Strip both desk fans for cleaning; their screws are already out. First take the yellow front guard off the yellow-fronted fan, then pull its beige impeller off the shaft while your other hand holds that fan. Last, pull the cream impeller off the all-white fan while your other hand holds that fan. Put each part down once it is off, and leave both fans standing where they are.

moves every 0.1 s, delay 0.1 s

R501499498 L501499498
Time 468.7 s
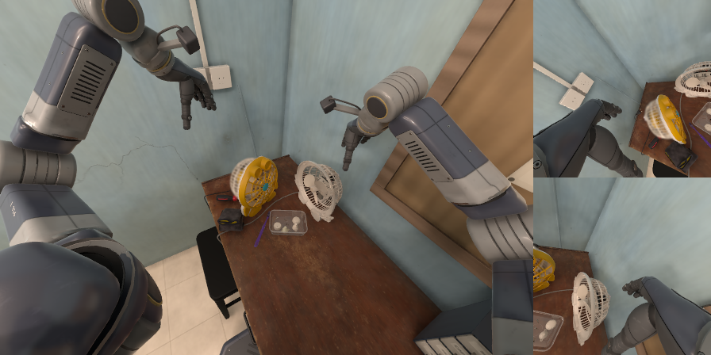C544 R558580355500600500531500595096t515488623i521606624m504606625r487607622l472604602e599567282 L455553363500600500469500405096t515512623i521394624m504394625r487393622l472396602e397552305

hold
Li501500500r500511501l500502501
R500500499 Li502500500m501500500r500542494l502524507
Li502500500m502500500r502563467l506554496
Lr503550448l507560468
Ll505537455
Ll501510465
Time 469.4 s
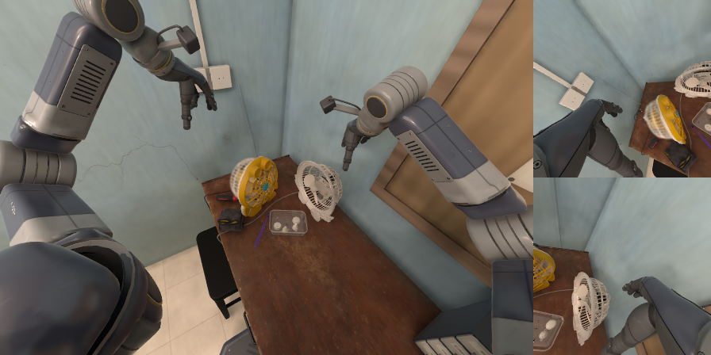C544 R558580355500600500531500595096t515488623i521606624m504606625r487607622l472604602e599567282 L455553362500600500469500405096t515512623i523394624m506394625r489457590l477451597e397552305

Ll500500486
Lr500499495l500499494
hold
Ri501500500r500489501l500498501
Ri502500500m501500500r500458494l502476507
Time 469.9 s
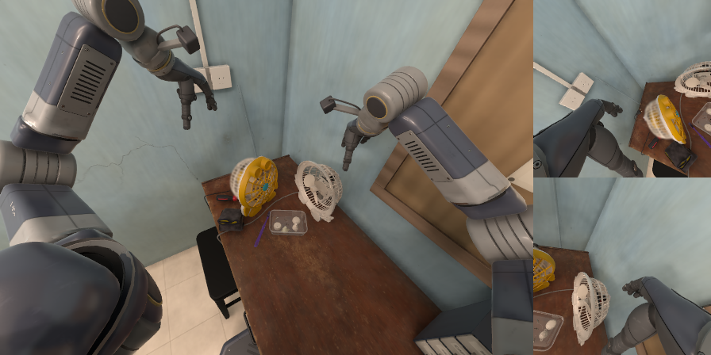C544 R558580355500600500531500595096t515488623i521606624m504606625r487607622l472604602e599567282 L455553362500600500469500405096t515512623i523394624m506394625r490460567l479461560e397552305

Ri502500500m502500500r502437467l506446496
Rm502500500r503450448l507440468
Rl505463455
Rr501497480l501490465
Rl500500486
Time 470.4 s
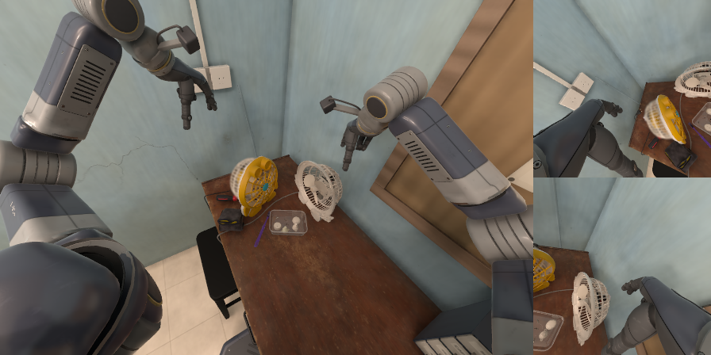C544 R558580355500600500531500595096t515488623i523606624m506606625r490539575l479538576e599567282 L455553362500600500469500405096t515512623i523394624m506394625r490460566l479461560e397552305

Rt500501500i500498501m500499500r500501495l500501494
R496501499501502503500t500509501i500488501m500491500 L502503501500501500500
R489505500501505507500t500511501i500486501m500488500 L505508503500502500500
R483508502501507511500t500514501i501489500m500488500 L506512505500502499500
R480510503502508513500t500512500i501490500m500488500 L506513506500502499500
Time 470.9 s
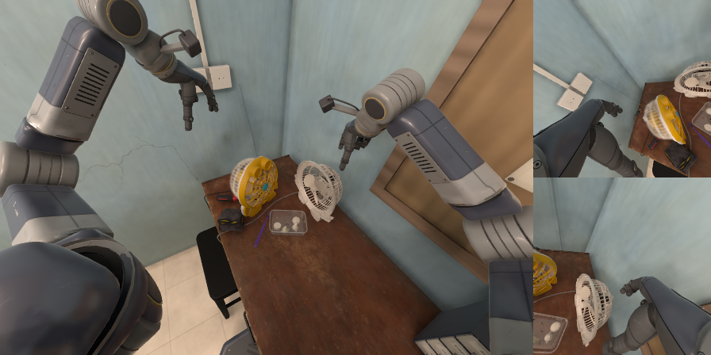C544 R555581356495600501534501594086t515496624i523594626m506598625r490540566l478539560e598569283 L456555364500600500468500405096t515512623i523394624m506394625r490460566l479461560e398554306

R479511502502509514500t500513500i500490500m500488500 L507513506500503499500
R478510502502509515500t500506500i500498500m500497500 L509515506499504499500
R479510502502509515500t501523498i499490499m500490499r500500498l500500498 L509516507499504499500
R481510502502509514500t500505500i500497500m500497500r500500499l501500500e493515501 L509517508500503499500
R482510502502509514500t501521497i499487499m500487498r500500498l501500498e495515499 L509517508500503499500
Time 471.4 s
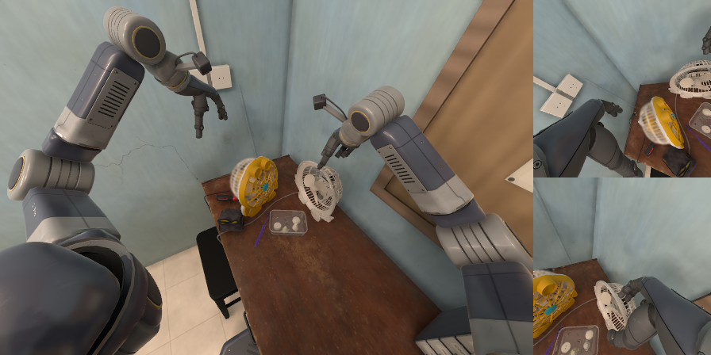C544 R542587358469595507548509587055t515514624i524583626m506584625r490540566l478539559e593578285 L460563368502600498462499407096t515512623i523394624m506394625r490460566l479461560e399560308

R483511502501509514500t499491500i500502500m500501500r500500501l500500501 L509517508500504499500
R484510502501509515500 L509517508500504499500
R485510501502509515500 L509517508500504498500e505510504
R486510501502509514500 L510517508499504498500e504509503
R488510502502509514500 L510517507499503499500
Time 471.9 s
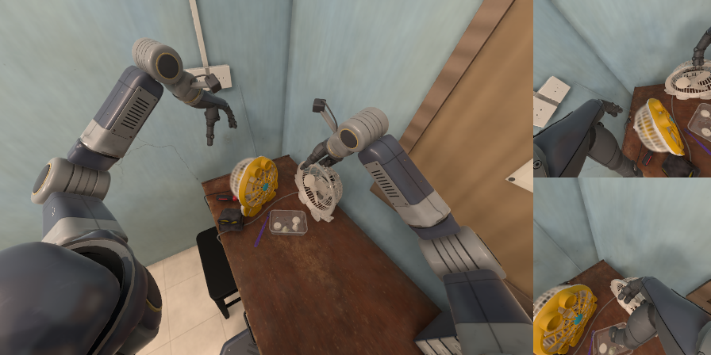C544 R531593360446582517558522578052t515514624i523580625m506581625r490540566l478539560e590588283 L465573373504600497456499410096t515512623i523394624m506394625r490460566l479461560e402567310

R489510502502509514500 L509517507500503499500
R490510502502509514500 L509517508500504499500
R491510502502509514500 L509517508500504499500
R491510502502509514500 L509517508500503499500
R493510501502509514500 L509517508500503499500
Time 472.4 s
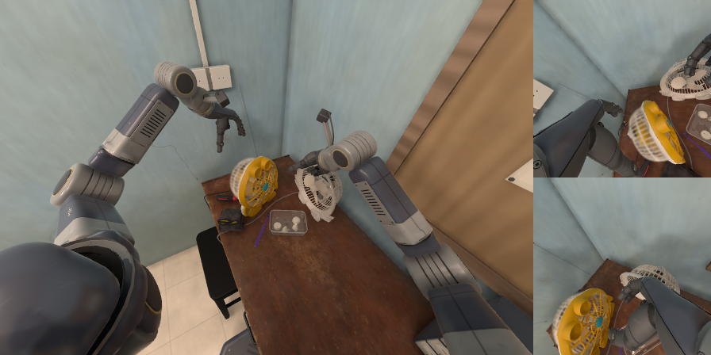C544 R524598363430565530563536568054t514513624i523581625m506581625r490540566l478539560e586600280 L470583378506600495449499414096t515512623i523394624m506394625r490460566l479461560e405573312

R494510501502509515500e495519488 L510517508500504499500
R495510502502509515500 L509517508499504499500
R496510502502509514500 L509517508500504499500
R497509502502509514500 L509517508500503499500
R498509502502509514500 L509516508500503498500e507507503
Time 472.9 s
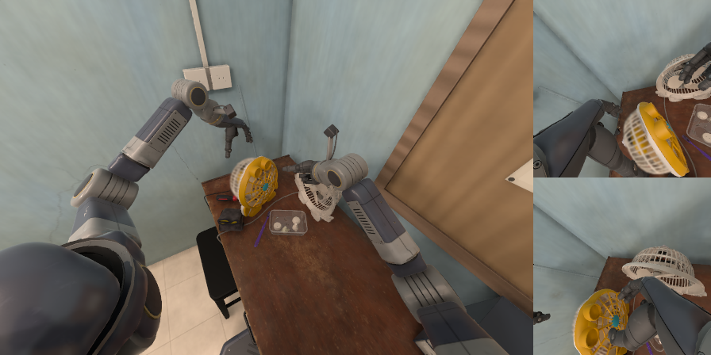C544 R520603365422543545562552559054t514513624i523581625m506581625r490540566l478539560e582611273 L475594384508599494443499418096t515512623i523394624m506394625r490460566l479461560e409578314

R499509502501509514500 L509516508500504498500e508505504
R499509502501509514500 L508516508500503499500
R497510503502509513500 L508514506500503499500
R494511506502508512500 L507512504
R488511511501505508500 L505509504500502499500
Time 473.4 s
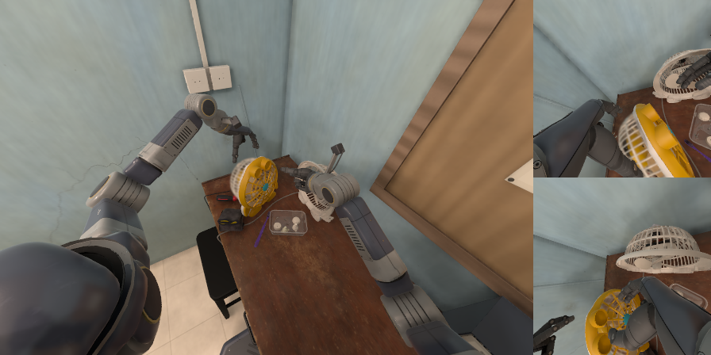C544 R519608368422520560556566550054t514513624i523581625m506581625r490540566l478539560e576620265 L479603389510599492438500422096t515512623i523394624m506394625r490460566l479461560e413582316

R483512514500502504500 L505509504499502499500
R486508511 L504506503
L502502500500501500500
L501499498
hold
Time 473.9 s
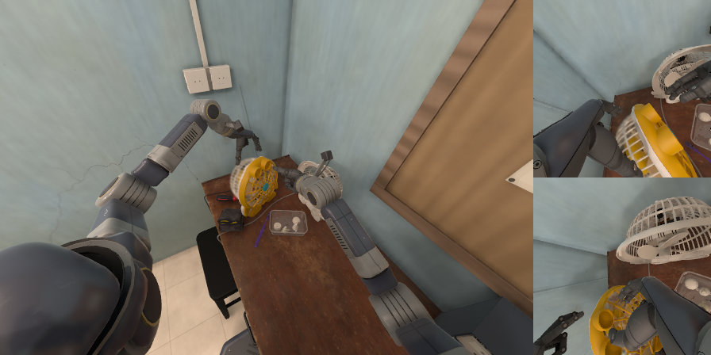C544 R513613374424514563552570548054t514513624i523581625m506581625r490540566l478539560e572621267 L481608391511599491436500423096t515512623i523394624m506394625r490460566l479461560e416584317

hold
hold
hold
L501498498
R501499498
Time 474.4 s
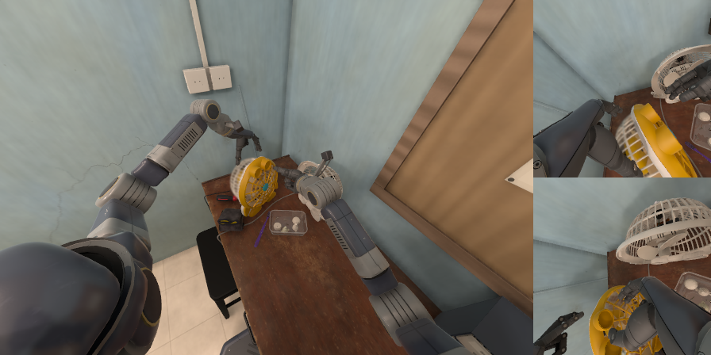C544 R513613374424514563553570548054t514513624i523581625m506581625r490540566l478539560e572621267 L481608391511599491435500424096t515512623i523394624m506394625r490460566l479461560e416584317

hold
hold
R499499500 L500501499
R492500506e499494509 L500510499
R484502512e495491515 L499519499
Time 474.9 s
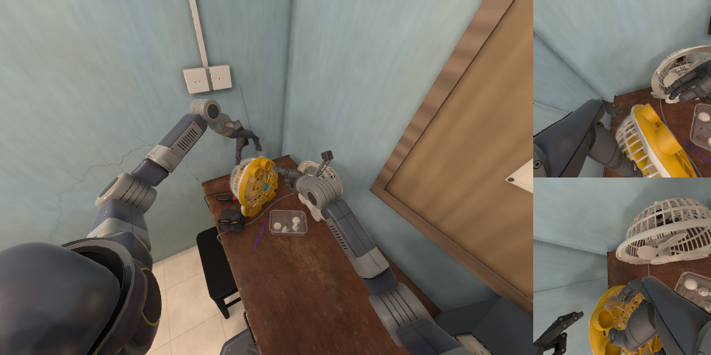C544 R513613374424514563553570548054t514513624i523581625m506581625r490540566l478539560e571621267 L481607391511599491436500424096t515512623i523394624m506394625r490460566l479461560e416584317

R482503514e491491515 L499519499500499500500
R483502512e490491513 L499515499
R488500508 L500511498
R492500506 L501510498
R493501505 L501510498
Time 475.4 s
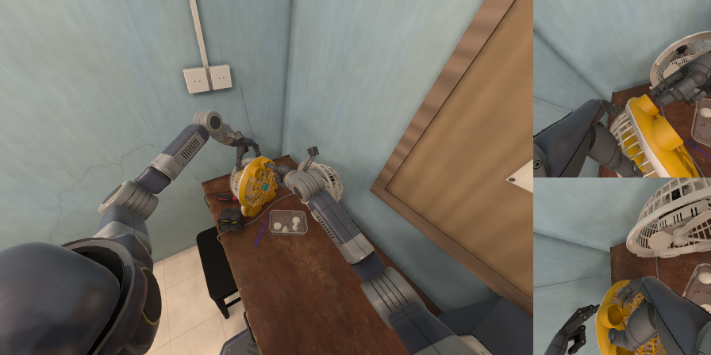C544 R504614381424514563553570548054t514513624i523581625m506581625r490540566l478539560e568616274 L481617391511599491436500423096t515512623i523394624m506394625r490460566l479461560e416589315

R493500505 L501510498
R496500503 L500509498i501500500
hold
L501508498t501498501
Rt501505500i500496500m500496500
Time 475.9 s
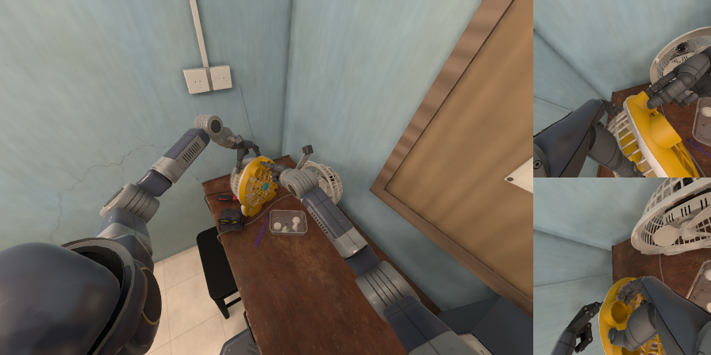C544 R501614384424514563553570548054t514513624i523581625m506581625r490540566l478539560e565615277 L481619392511599492436501423096t515514622i524393624m506392625r490460566l479461560e416591315

Rt501506500i500495500 Lt501497501i500503501m501503501
Rm500495500 Lt502497501
Rt500504500i500495500m500496500
R500499499i501500500m500496500 Lt503497501i500505501m500505501
Rt500503500i500501500m500496500 Li500505502m500506502
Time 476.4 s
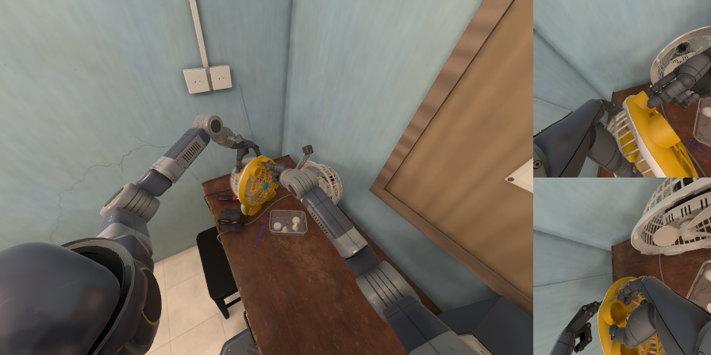C544 R501615383424514563553570548043t515518624i523576625m506576625r490540566l478539560e565615276 L481619392511599492436501423096t513513622i524392623m507391624r490460566l479461560e416590315

Rt500503500m500496500
Rt500503500m500501500 Lt504496502i500506502m500507502
Rt500503500
Rt501515497i499491499m500491498r500500499l501500499 Li500506502m500507502
Rt503532489i499482496m500481494r500500497l501500497 Lt504495502i501506502m500507502
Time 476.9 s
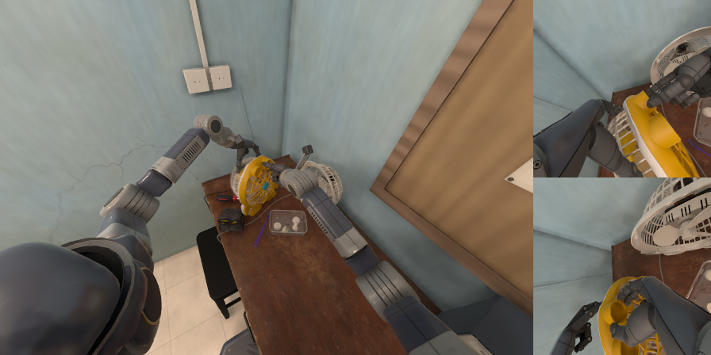C544 R501614383424514563553570548040t515522624i523578625m506575625r490540566l478539560e565615276 L481619392512599492436502423096t515514622i524393624m506392625r490460566l479461560e416591315

Rt505543480i498474493m499475490
Rt504537485i498479495m499480492r500500497l501500497 Li500507502m500508501
Rt503534487i498481495m500481493r500500497l501500498 Li500508502
Rt503529489i498483496m500484494r500500497l500500498 Li500509502m500509501
Rt503532488i498482496m500483494r500500497l500500498 Lt502494502i500510503
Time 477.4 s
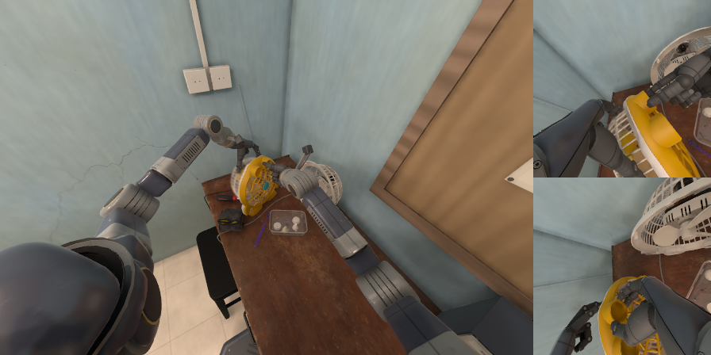C544 R501614383424514563553570548035t515524624i524575625m505573625r490540562l479539556e565615276 L481618392512599493436502423096t516514623i524394624m506392625r490460566l479461560e416591315

Rt504536485i498480495m500480493r500500497l500500498 Lt501493502i500510503
R500499500t505542481i498476494m500477491l500501498 Li499512503
R502499498r500501498l500501498 Lt499492502i499513503
R505499496 Lt499491503
R508498494l500501499 Lt498490503i499514503
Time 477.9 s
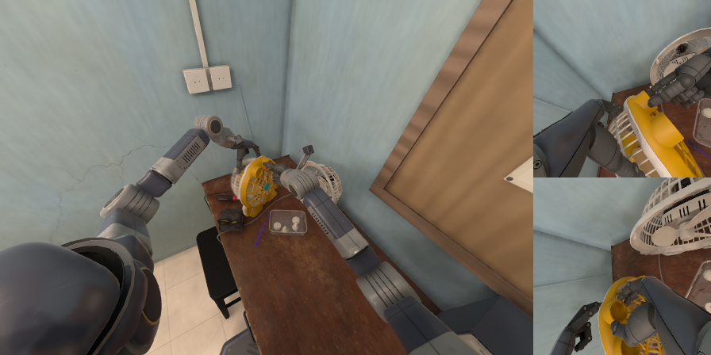C544 R501614383424514563552571548035t515524624i524575625m506572625r491540558l479540553e565615276 L481619392512599493436502423096t518516622i524396624m507394625r490460566l479461560e416591315

R509497494i497476493r499501499l500501499 L498508498499500502500t496489503
R509497493 Lt495488504i497512503
R507499493 Lt495486504m499504502
R504499496t506538484i498479495m499479492r500501499 L497508499t495485504m499503501
Rt506542480i498477493m499477490 Lt495484504m499502501
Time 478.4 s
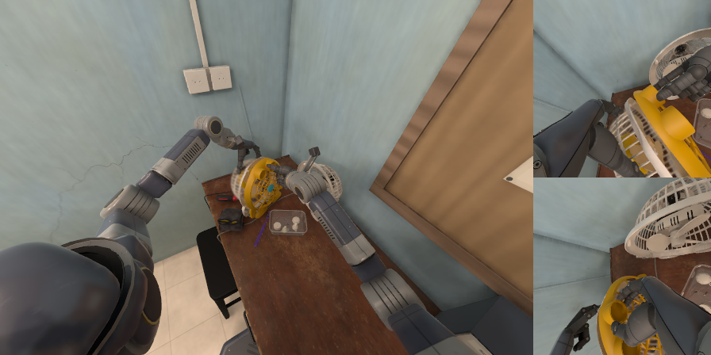C544 R506614380424514563553570548035t514524624i524575625m506572625r490541557l478541551e568617273 L481619391512599493436502423096t518517621i524398625m507397626r490460566l479461560e416591315

Rr500502499 Lt494484504m499502500
Rm500477491 Lt495483504m499501500
Rt507542480m500478491 Lt495482504i498511502
Lt495481505m499501500
R500500501 Lm500501500
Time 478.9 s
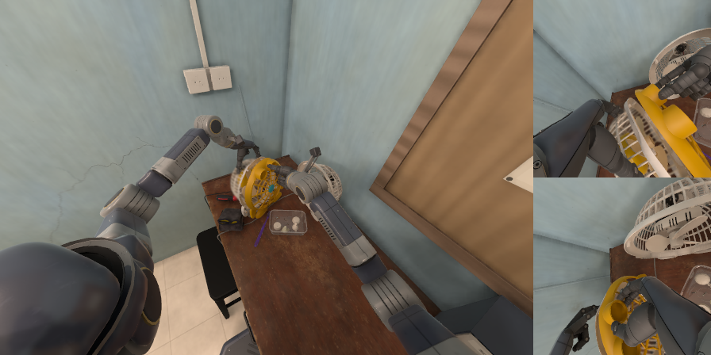C544 R506613379424514563553570548034t514524624i524575625m506572625r490543556l478541551e568618273 L481618391512599492436501423096t516516622i524397625m506396626r490460566l479461560e416591315

Lt496480505i498512503m500501500
Lm500499500
Li498512503
Lt496481504i498512502
Lt496480504
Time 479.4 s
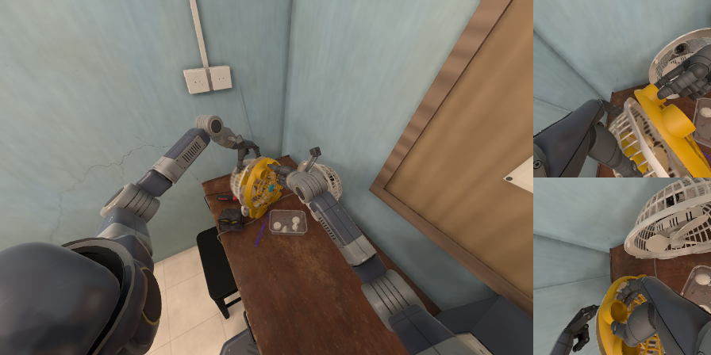C544 R506613380424514563553570548034t515524624i524575625m506572625r490543556l478541551e568617273 L481618391511599492436501423096t515514622i524397625m506394625r490460566l479461560e416591315

hold
Lt497480504i498513503
Lt498480505i498513503
Lt498480505i498513503
hold
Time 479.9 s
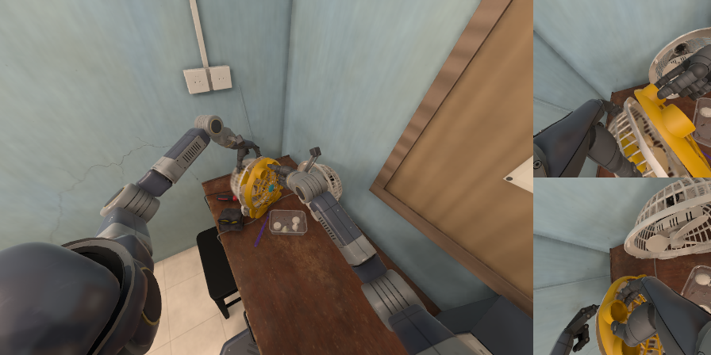C544 R506614380424514563553570548034t515524624i524575625m506572625r490543556l478541551e568617273 L481618391511599492436501423096t514513622i524396624m506393625r490460566l479461560e416591315

Li498514503
Lt498481504
hold
Lm500502500
Lt498480504
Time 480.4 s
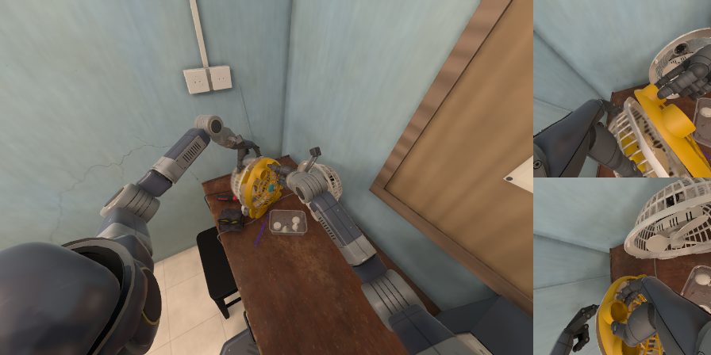C544 R506614380424514563553570548034t515524624i524575625m506572625r490543556l478541551e568617273 L481618391511599492436501423096t514513623i524396624m506393625r490460566l479461560e416591315

hold
hold
hold
Lt499480504m500503501
hold
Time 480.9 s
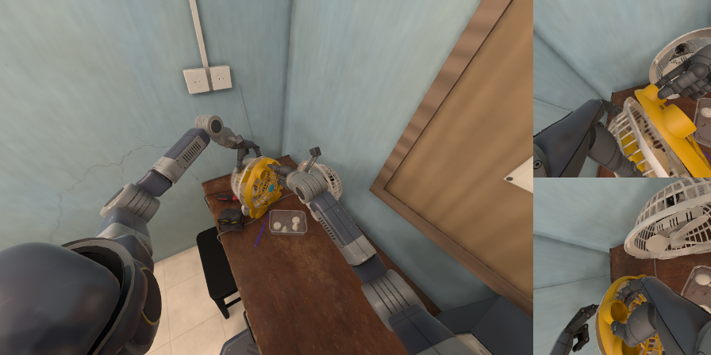C544 R506614380424514563553570548034t515524624i524575625m506572625r490543556l478541551e568617273 L481618391512599492436501423096t514513623i524395624m506393625r490460566l479461560e416591315

hold
Lt501482504
Lt502483504m500505501
Lt503484504
Lt504484504m501506501
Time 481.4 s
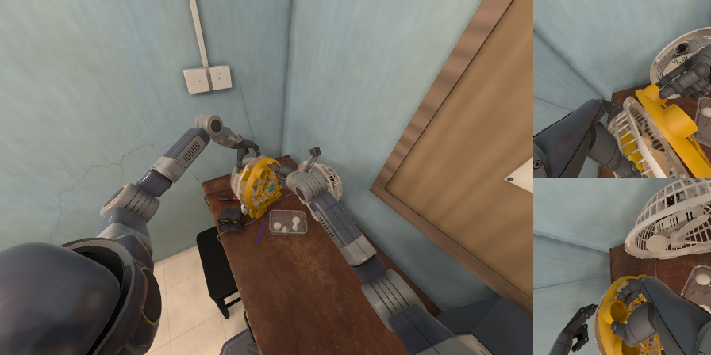C544 R506614380424514563553570548034t515524624i524575625m506572625r490543556l478541551e568617273 L481618392511599492436501423096t512511623i523394624m506392625r490460566l479461560e416590315

R501496499 L499506497i499515504
R504483496e506495504 L500495497t505485504
R508469493e509491507 L500482497i499514504m500507502e499487505
R510464489500499499500 L501473497t503491502m500503501
R508467483500498497500 L501470497501501500500t500505499i501498500m499498500
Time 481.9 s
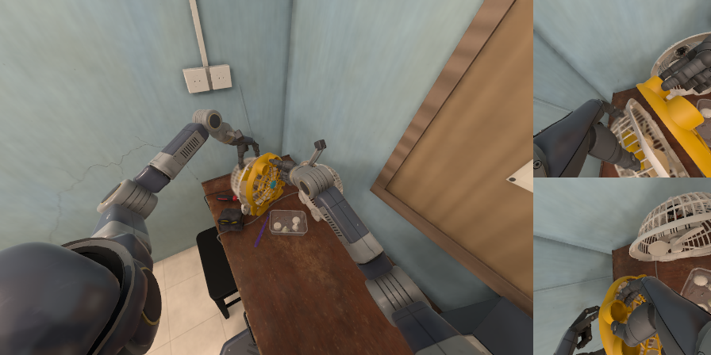C544 R508605377424514563553570548034t515524624i524575625m506572625r490543556l478541551e570615273 L481613391511599491436500423081t517498627i522407628m507398626r490460566l479461560e415588315

R506478471498496493500 L501475497502504500500t499513497i501489497m500496499
R503489461497494489500 L501482497503508501500t498505498i501495498m500502499
R501497456497493486500t507542480i497476493e512499496 L502490497506512501500t499493499i501504498m500510499
R500500454497492485500e512498496 L503495496507515501500m500511500
R501502454496492485500e510499497 L503496496508516501500t500491499i501504498m500512500
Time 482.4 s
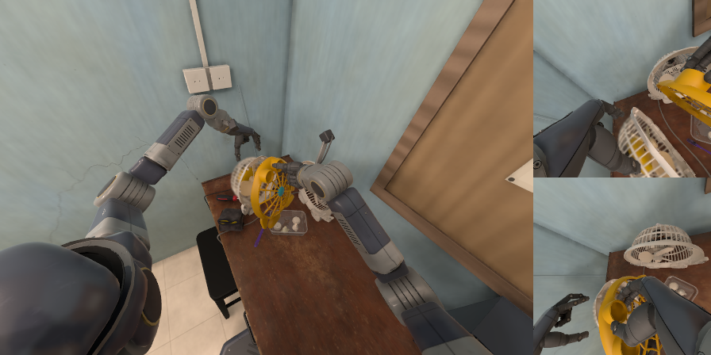C544 R510597361422528556559563550034t515524624i524575625m506572625r490543556l478541551e575614274 L481604390509599496427504431085t515502625i523404627m507400625r490460566l479461560e415583317

R503504455496492485500e509499497 L503496496508516501500t500490499i500508499m500512500
R505506458496492484500e509498497 L502497496508516501500t500489500i500512500m500512500
R507508460496492484500e509497498 L502497496508516501500t500488500i500512500m500512500
R508510461496491485500 L502497496507516501500t500491500i500511500m500511500
R510511462495491485500 L502496496507516501500t500489499i500505500m500506499r500500499l500500499
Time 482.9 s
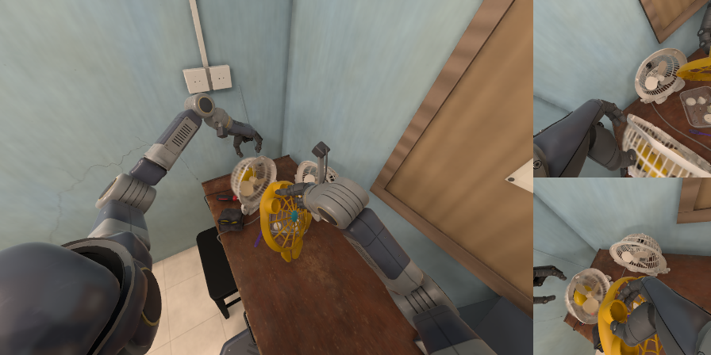C544 R513601335428556541568546557034t516524624i524575625m506572625r490543556l478541551e580613272 L482602389508599509409511461047t515484624i524421625m506421625r490460566l479461560e416584317

R512513464495492484500 L503496496508516501500t499500500i500503500m500503500r499500500l501500500
R514515467496492484500 L503497496508516501500t500493499i500506499m500506499r500500499
R516517469496492484500e514499491 L502497495508516502500t502478494i499514497m499514496r500500497l500500498e502496502
R518518470496492484500e515499489 L502496496508516502500t501494499i500503499m500503499r500500499l500500499
R520519471496492485500e515501486 L501496496508516501500t499509501i500495501m500495501r500500501l500500501
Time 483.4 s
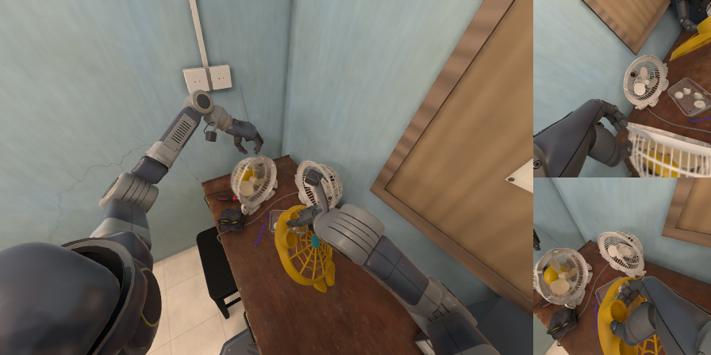C544 R521611316443578526570530564034t517524624i524575625m506572625r490543556l478541551e586613268 L483600388510597522401512493016t516466621i523434624m506435623r490460564l479461558e417584318

R522522473495492485500e516503484 L502497496508516501500t499515503
R524524476495492484500e518502481 L502497496508516501500
R525525478496492484500e520500477 L502496496507516501500t500503501m500498501
R527526479496492485500e523498473 L501496496507516501500
R500500498500500500500 L500500499499496500500
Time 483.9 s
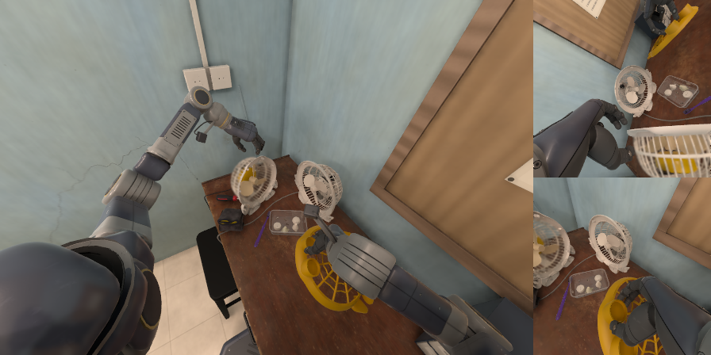C544 R531621305460591515568518571034t517524624i524575625m506572625r490543556l478541551e594614259 L484599387517593532404509525038t515480624i523427625m506427625r490460566l479461560e418583319

hold
R500499499500500499500t503542480
hold
hold
R501500499
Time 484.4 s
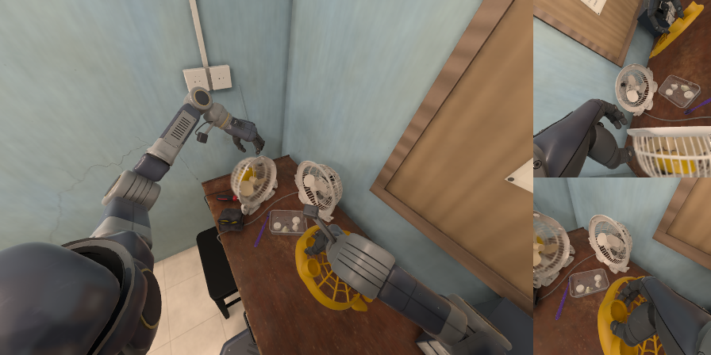C544 R531621305461591515568518571034t516524624i524575625m505572625r490543556l478541551e594614260 L484599388515594530402509518038t515480625i523427625m506426625r490460566l479461560e418583319

hold
R500500498e502497494 Le501497500
Re503494489 Le501494499
Re503492487 Le501493498
Re504491487 L501501498e501494498
